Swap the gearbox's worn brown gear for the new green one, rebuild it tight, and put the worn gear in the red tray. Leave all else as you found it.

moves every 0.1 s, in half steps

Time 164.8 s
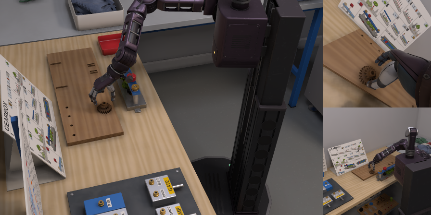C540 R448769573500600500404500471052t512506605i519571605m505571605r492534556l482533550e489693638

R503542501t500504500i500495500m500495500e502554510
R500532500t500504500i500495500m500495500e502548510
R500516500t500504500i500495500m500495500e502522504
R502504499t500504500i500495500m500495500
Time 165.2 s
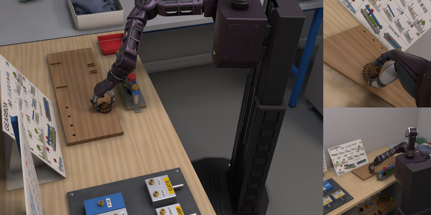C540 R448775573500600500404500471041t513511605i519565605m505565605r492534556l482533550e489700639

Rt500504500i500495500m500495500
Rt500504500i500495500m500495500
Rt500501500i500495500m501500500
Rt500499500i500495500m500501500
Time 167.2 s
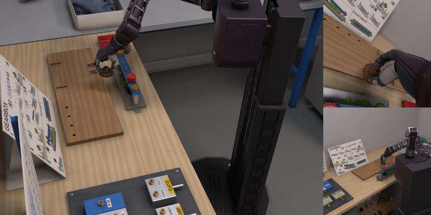C540 R448754609500600500400500497030t513516604i520558605m504560605r492535547l482535543e496686666

R501474606500516500500e544478574
R502476607500516500500
R502482607502518499500t500515497i499494499m500491497r500501499
R503484609502518499500t500513498i499495499m500492498
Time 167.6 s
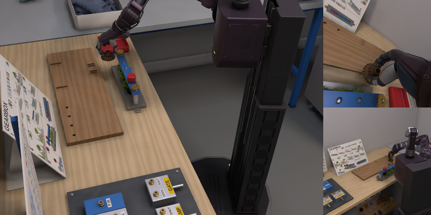C540 R448750632500600500400500509030t513516604i520558605m505561605r492536547l482535543e506683681

R502486607500518500500t500512498i499496499
R503488609500518500500t501513498i499495499
R503492609502518499500t501515497m500491497e554500550
R502496607502516499500t501514497m500492497e551502542
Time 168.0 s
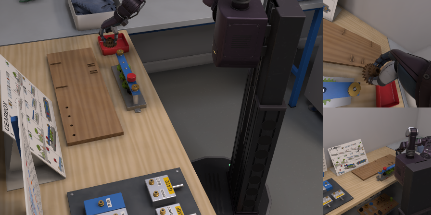C540 R448748655500600500402500521030t513516605i520558605m505560605r492536547l482535543e517683693

R502502607500516500500t501515497m500491497e548504537
R502506607500518500500t501517496i499493498m500490497e544512532
R503514609502518499500t501518496
R501522606503518501500
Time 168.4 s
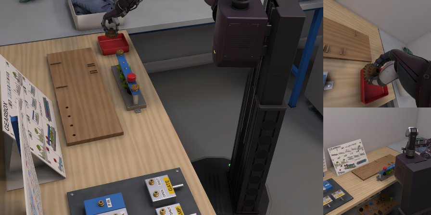C540 R448750677500600500406500533030t513516605i520558605m505560605r492536547l482535543e526685700

R503536600501518502500e529532519
R501552592500518500500e517534512
R503562572500518500500
R502564541503516501500
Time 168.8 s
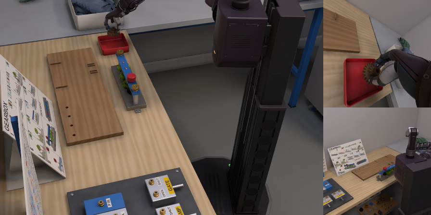C540 R448762695500600499411500545030t513516605i520558605m505560605r492536547l482535543e530691703

R501548515503514501500
R501522502
R502504499t500515497i499495499m500491497
Rt500512497i499496499m500493497
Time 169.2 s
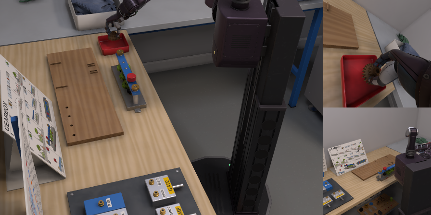C540 R448766696500600500413500549030t513516605i520558605m505560605r492536547l482535543e528694702

hold
R501500497
R498506496
R496516495
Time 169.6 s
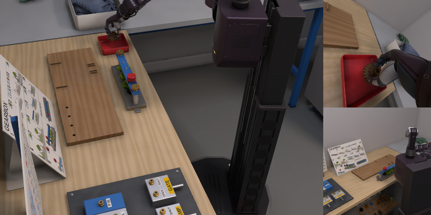C540 R448767696500600500413500549031t513516604i520558605m505560605r492536547l482535543e528694702

R497530495
R497540495
R499540498
R501532497
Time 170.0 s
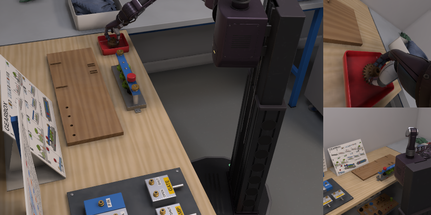C540 R447775695500600500413500549031t513516604i520558605m505560605r492536547l482535543e525697700

R501522497
R501514497
R501508497
hold
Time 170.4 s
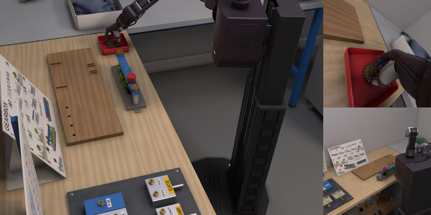C540 R447778695500600500413500549031t513516604i519558605m505560605r492536547l482535543e524699699

hold
Rt499513498
hold
Rt500506499i500498500m500496499
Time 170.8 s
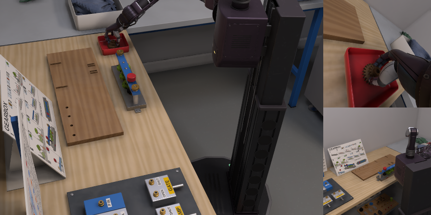C540 R447778695500600500413500549031t512516604i519558605m505560605r492536547l482535543e524699699

R502500499t501500500i500501500m500499500
R502498499t501498500i500502500m500502500
Rt500496500i500504500m500504500
R502484499t500490500i500514500m500511500r500499501l500500501
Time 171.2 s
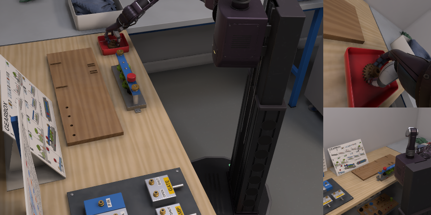C540 R447778695500600500413500549037t513512604i520561605m505564605r492536547l482535543e524699699

R501460497t500483499i500522499m500516500r500497503l501498504
R509442491t500489500i500516500m500513500r500499504l500499503
R526438479t500495500i500507500r500499503l501498504
R543440469r500500505l500500502
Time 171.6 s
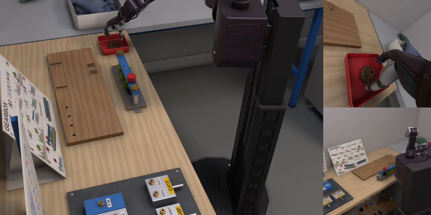C540 R450767693500600500413500549066t513500604i520579605m505578605r492534551l482534547e528695702

R554440459
R560442454r500500504l500500501
R563442450l500500501
R557450456l500500501
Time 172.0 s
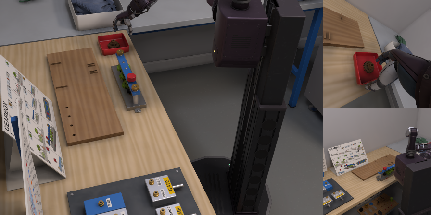C540 R462755684499600501413499549065t513500604i520578605m505578605r492534555l482534548e538692706

R547460464l500500501
R531474477
Rl501499501
R502498495
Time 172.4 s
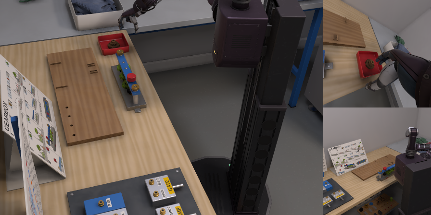C540 R468751681500600500413499549065t513500604i520578605m505578605r492534555l482533550e542691708

hold
hold
hold
hold
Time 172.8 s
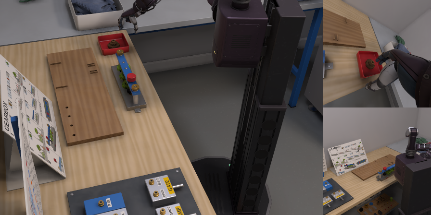C540 R467751680500600500413500549065t513500604i520578605m505578605r492534555l482533550e542691708

hold
hold
hold
hold
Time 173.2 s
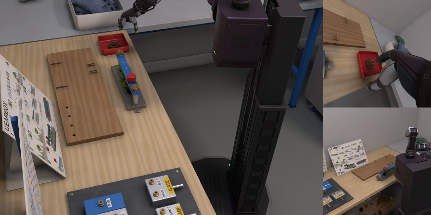C540 R467751680500600500413500549065t513500604i520578605m505578605r492534555l482533550e542691708

done
